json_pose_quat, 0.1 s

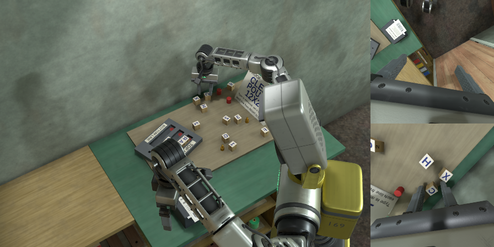R 455 -576 78, 1 0 -100, 100 7 1, 37. L 372 233 448, 0 0 -100, 0 100 0, 110. Base. Camera 160 836 1453, 18 -65 -74, -97 -23 -4
{"right": {"position": [0.455, -0.576, 0.078], "rotation": [0.001, 0.680, 0.733, 0.003], "gripper": 0.037}, "left": {"position": [0.372, 0.233, 0.448], "rotation": [0.000, 0.000, 1.000, -0.001], "gripper": 0.110}, "base": [0.000, 0.000, 0.000]}

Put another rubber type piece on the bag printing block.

{"right": {"position": [0.452, -0.596, 0.069], "rotation": [-0.001, 0.552, 0.834, -0.002]}}
